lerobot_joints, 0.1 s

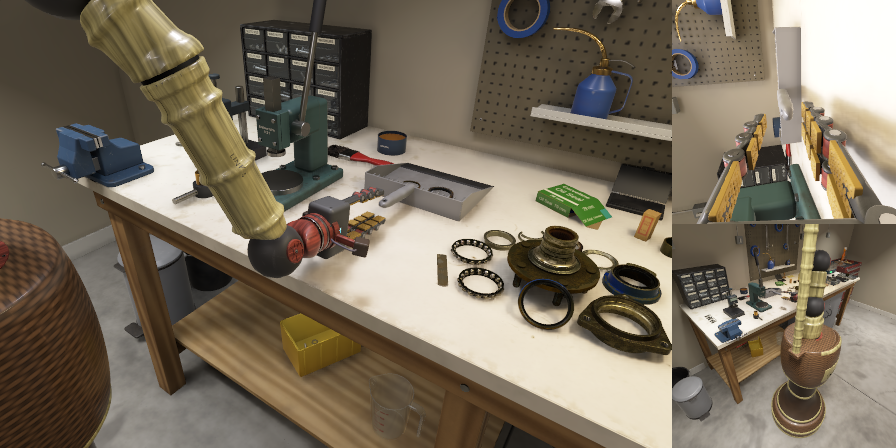R joints 49 16 71 71 -54 -66 -72, 621 -369 964, 99 -1 -17, -17 1 -99, 42. Torso joints 260. Camera -41 -754 1380, 70 50 -51, 59 -81 1
{"j1.pos": 49.2, "j2.pos": 15.6, "j3.pos": 70.6, "j4.pos": 71.4, "j5.pos": -54.1, "j6.pos": -66.4, "j7.pos": -71.6, "grip.pos": 32, "t1.pos": 259.6}

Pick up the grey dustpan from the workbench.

{"j1.pos": 46.4, "j2.pos": 20.4, "j3.pos": 69.9, "j4.pos": 66.6, "j5.pos": -50.6, "j6.pos": -67.5, "j7.pos": -72.0, "grip.pos": 32, "t1.pos": 259.7}
